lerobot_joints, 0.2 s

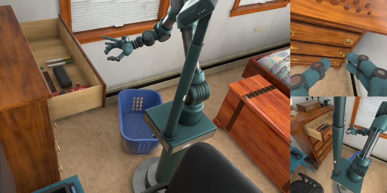R joints 1 28 132 -64 -2 3, 463 290 991, 20 89 -40, 95 -7 32, 26, tips 0 -23 144, 35 102 130, 12 21 146, -12 21 147, -35 102 130. Camera -702 860 1914, 58 -44 -68, -49 -86 13
{"j1.pos": 0.9, "j2.pos": 27.9, "j3.pos": 132.2, "j4.pos": -63.9, "j5.pos": -2.4, "j6.pos": 2.6, "grip.pos": 21, "thumb_x.pos": 0.0, "thumb_y.pos": -23.1, "thumb_z.pos": 144.0, "index_x.pos": 34.5, "index_y.pos": 101.9, "index_z.pos": 129.5, "middle_x.pos": 11.5, "middle_y.pos": 21.0, "middle_z.pos": 146.5, "ring_x.pos": -11.5, "ring_y.pos": 21.4, "ring_z.pos": 146.8, "little_x.pos": -34.5, "little_y.pos": 101.9, "little_z.pos": 129.5}

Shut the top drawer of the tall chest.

{"j1.pos": -4.7, "j2.pos": 29.2, "j3.pos": 128.2, "j4.pos": -67.7, "j5.pos": -4.7, "j6.pos": 2.7, "grip.pos": 21, "thumb_x.pos": 0.0, "thumb_y.pos": -23.2, "thumb_z.pos": 143.6, "index_x.pos": 34.5, "index_y.pos": 101.9, "index_z.pos": 129.2, "middle_x.pos": 11.5, "middle_y.pos": 21.6, "middle_z.pos": 146.4, "ring_x.pos": -11.5, "ring_y.pos": 21.0, "ring_z.pos": 146.0, "little_x.pos": -34.5, "little_y.pos": 101.9, "little_z.pos": 129.2}
